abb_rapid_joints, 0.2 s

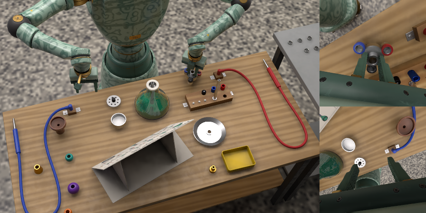R joints 112 61 -103 111 127 -104 95, 464 -301 254, 1 0 -100, -22 -98 0, 68. L joints 79 55 -101 122 90 -88 56, 376 232 67, 0 1 -100, 67 74 1, 25. Torso joints 289. Base. Camera 1534 -367 1719, -51 19 -84, 31 95 3
T_ROB_R: MoveAbsJ [111.8,60.8,-102.8,111.1,127.2,-103.9,94.6], vmax, fine, tool0;
T_ROB_R: g_MoveTo 67.5;
T_ROB_L: MoveAbsJ [78.7,54.7,-101.1,121.6,90.0,-88.1,55.7], vmax, fine, tool0;
T_ROB_L: g_MoveTo 25.3;
Set_torso [288.8];
Set_base [0.0,0.0,0.0];

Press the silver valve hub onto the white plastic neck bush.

T_ROB_R: MoveAbsJ [111.8,60.8,-102.8,111.0,127.1,-103.8,94.6], vmax, fine, tool0;
T_ROB_L: MoveAbsJ [83.9,52.7,-99.8,123.8,96.9,-92.7,63.4], vmax, fine, tool0;
T_ROB_L: g_MoveTo 15.2;
